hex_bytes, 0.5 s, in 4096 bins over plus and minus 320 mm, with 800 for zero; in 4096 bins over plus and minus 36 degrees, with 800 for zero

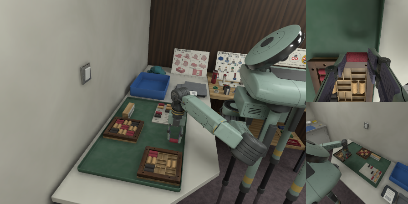R 153 645 850, 0 100 1, 98 0 -19, 43. Base. Camera 741, 3 46 89, 100 -6 0

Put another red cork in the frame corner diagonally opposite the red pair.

49D81D8067FA7FF7E6ABF800800800
